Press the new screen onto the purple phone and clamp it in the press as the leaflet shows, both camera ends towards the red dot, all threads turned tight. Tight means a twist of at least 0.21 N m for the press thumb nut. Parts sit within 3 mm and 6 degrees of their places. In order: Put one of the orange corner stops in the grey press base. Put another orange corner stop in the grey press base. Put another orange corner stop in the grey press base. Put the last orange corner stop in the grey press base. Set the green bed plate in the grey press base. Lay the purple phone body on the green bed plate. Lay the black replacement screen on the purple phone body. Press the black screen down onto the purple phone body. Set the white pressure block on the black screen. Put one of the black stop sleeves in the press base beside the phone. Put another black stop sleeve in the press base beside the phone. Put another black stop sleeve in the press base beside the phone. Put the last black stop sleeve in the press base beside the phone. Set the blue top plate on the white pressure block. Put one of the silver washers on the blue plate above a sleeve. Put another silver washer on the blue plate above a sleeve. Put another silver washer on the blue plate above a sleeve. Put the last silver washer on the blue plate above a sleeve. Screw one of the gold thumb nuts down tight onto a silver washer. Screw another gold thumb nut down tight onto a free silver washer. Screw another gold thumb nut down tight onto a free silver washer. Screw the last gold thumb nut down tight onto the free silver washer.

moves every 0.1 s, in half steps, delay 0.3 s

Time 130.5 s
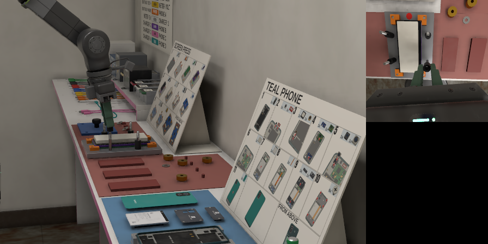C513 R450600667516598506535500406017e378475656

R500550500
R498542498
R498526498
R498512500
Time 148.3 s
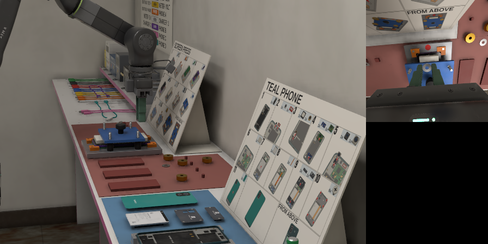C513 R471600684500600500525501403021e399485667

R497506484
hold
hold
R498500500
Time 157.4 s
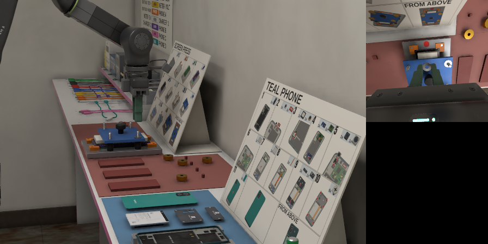C513 R466600692500600499525499403019e396484671

R490506514
R496502503
R500500498
hold
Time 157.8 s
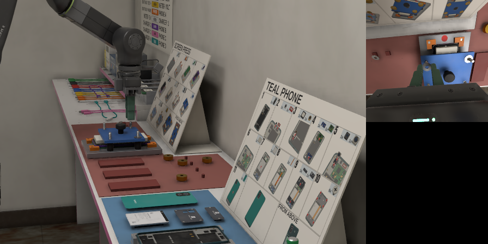C513 R462602700500600500525500403019e394485675

hold
hold
hold
R499498496
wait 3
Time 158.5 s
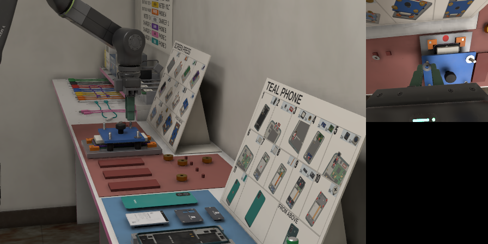C513 R462602700500600500525500403019e394485675

R498500500
R498504498
R498508498
R500508498
R500508498
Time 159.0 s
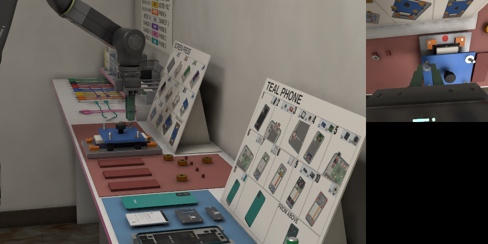C513 R462602700500600500525500403019e395485675

R498508498
R498510498
R500508498
R500508498
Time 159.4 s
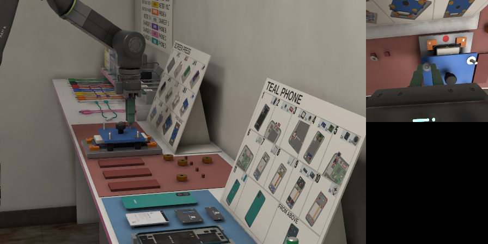C513 R462604700500600500525500403019e396486676

R498508498
R498510498
R498508498
R500506498
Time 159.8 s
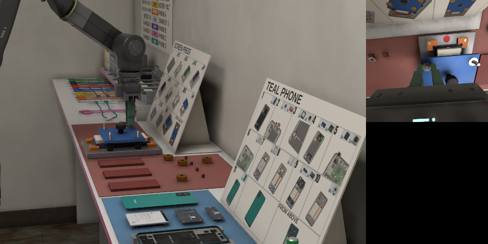C513 R462606700500600500525500403019e397486677

hold
hold
R498498498
hold
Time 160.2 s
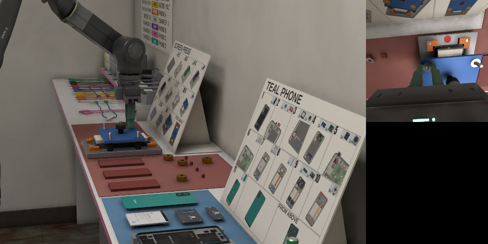C513 R462608700500600500525500403019e398487677

R498498498500500500511
hold
hold
hold
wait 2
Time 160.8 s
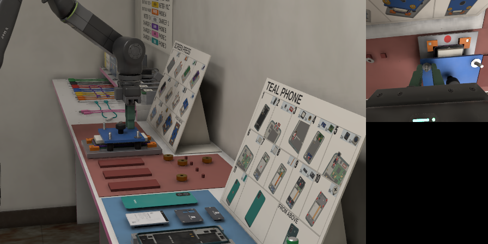C513 R462608700500600500525500403030e398487677

R500478500
R498458500
R497440509501500496500
R496436523503500491500
R489450553503500485500
R482472582505498481500
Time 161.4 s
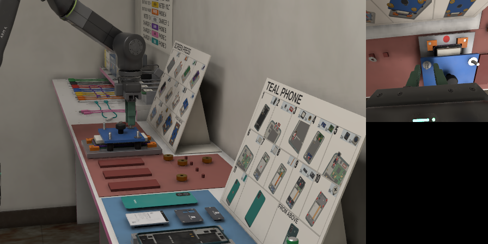C513 R462603700500600500525500403030e393484675

R479490601507498481500
R478502605507500481500
R480518605506500479500
R481530599506498479500
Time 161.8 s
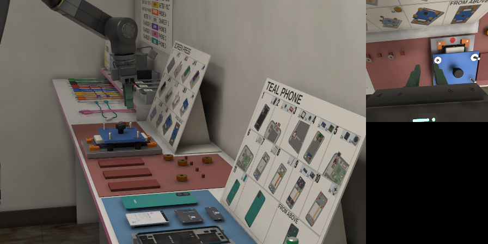C513 R460593714512599503526500403030e386482678

R484550580506498479500
R488562559507500481500
R494556534506500487500
R498542513505498491500
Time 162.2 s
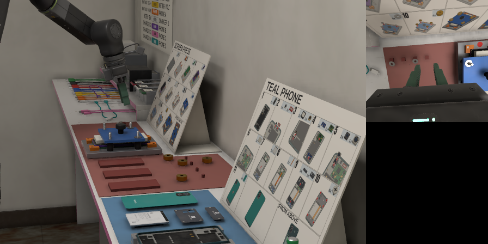C513 R456598736527596507526499403030e383486689

R500522500
hold
hold
hold
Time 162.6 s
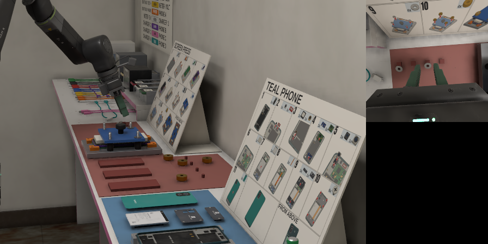C513 R455610743536593510526500404030e385490695

hold
R501498496
hold
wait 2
R499512496500506498500
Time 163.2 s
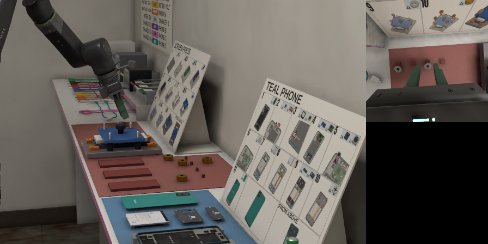C513 R455610743536593510527500404030e386490695

R499530496501510496500
R499538496502508498500
R499536496
R500528498
R498520498
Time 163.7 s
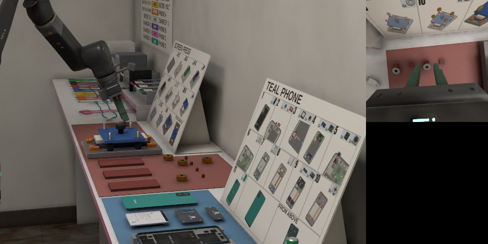C513 R455614742538592508522500402030e387492698

R498508498
hold
hold
R500498498500500500470
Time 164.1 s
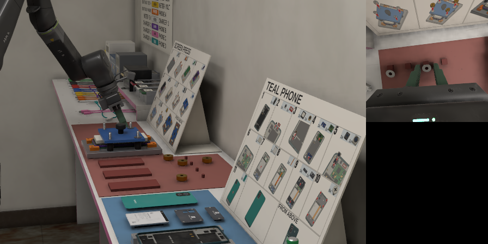C513 R455620742538592508521500402030e389495700

hold
hold
hold
hold
hold
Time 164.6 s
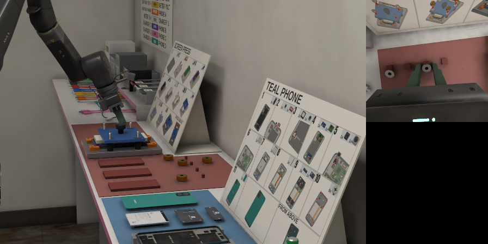C513 R455620742538592508521500402021e389495700

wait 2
R497480496500500502500
R499460492499500504500
R497440472497500509500
R495430448497500515500
R493434424497500517500
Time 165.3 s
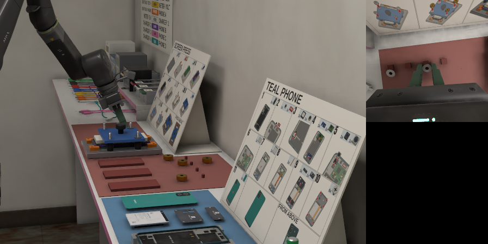C513 R455616742536593508521500402021e388493698

R494450410495500517500
R494466399495500519500
R494474396495500519500
R493482394495500519500
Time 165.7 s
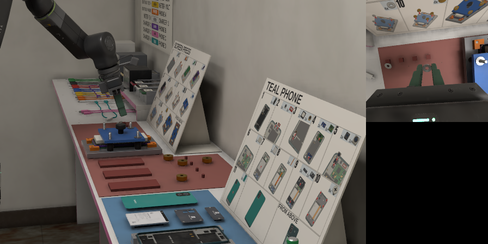C513 R454603727526596506522500402021e384484685

R495486391495500517500
R495490391495500517500
R493494392493502519500
R493496392493502519500
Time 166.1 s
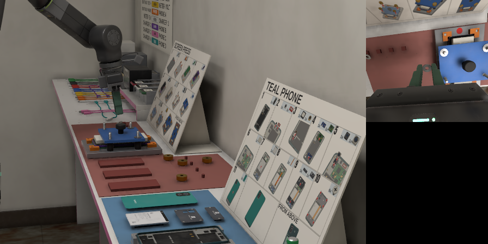C513 R453599705512599504522501402021e383479673

R495498393495500517500
R494504399495500517500
R494510410495500515500
R497518436496500511500
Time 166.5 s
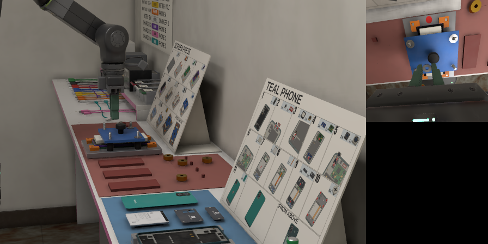C513 R451598682498600500521501402021e385478664

R498520464497500507500
R498514486
hold
hold
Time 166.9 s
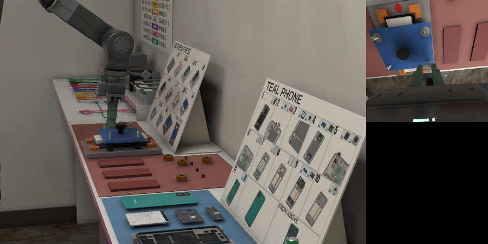C513 R451601667489599498521501402021e390479661

hold
R500498498
R500500498
R500502500500500502500
R498506502
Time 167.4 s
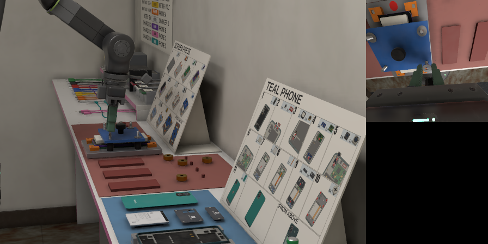C513 R451602667489599498521500402021e390480661

R498510500
R498510500
R498510500
R498510500
